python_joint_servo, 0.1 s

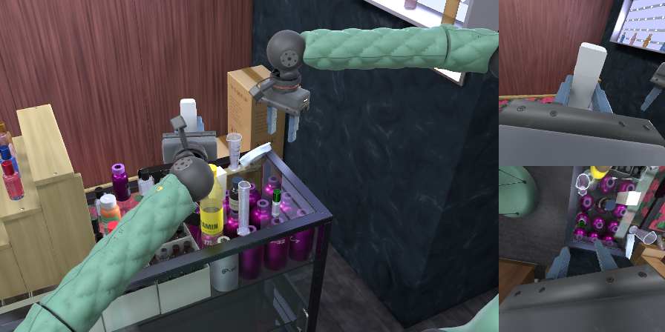R joints 107 28 -97 96 105 -89 -48, 785 -13 264, 0 0 -100, 90 43 0, 48. L joints 63 58 -59 124 7 -43 69, 830 205 321, 94 -34 0, -34 -94 0, 34. Torso joints 563. Base. Camera -107 534 916, 72 -37 -59, -45 -89 2
right.servo_j([1.873, 0.483, -1.699, 1.671, 1.829, -1.555, -0.841])
right.gripper.move(0.048)
left.servo_j([1.105, 1.007, -1.029, 2.165, 0.126, -0.755, 1.212])
left.gripper.move(0.034)
torso.move(0.563)
base.move(0.000, 0.000, 0.000)

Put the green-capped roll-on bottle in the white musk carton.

right.servo_j([1.827, 0.486, -1.730, 1.692, 1.782, -1.503, -0.830])
left.servo_j([1.107, 1.007, -1.030, 2.164, 0.127, -0.755, 1.209])
left.gripper.move(0.029)
